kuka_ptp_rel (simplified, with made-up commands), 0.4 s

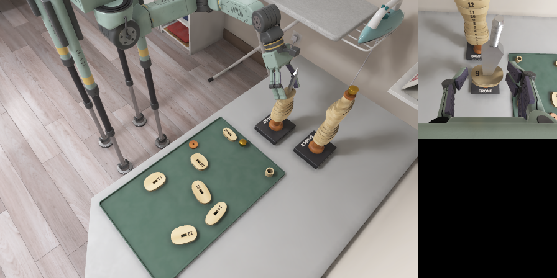R joints -89 90 74 102 94 66 -15, 769 308 225, 65 -3 -76, 0 -100 4, 78. Torso joints 607. Base. Camera 1085 -377 937, -40 40 -83, 67 74 4

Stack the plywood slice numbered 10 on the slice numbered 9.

PTP_REL {A1 -4.58, A2 -0.50, A3 -1.54, A4 5.11, A5 -2.23, A6 1.17, A7 1.28}
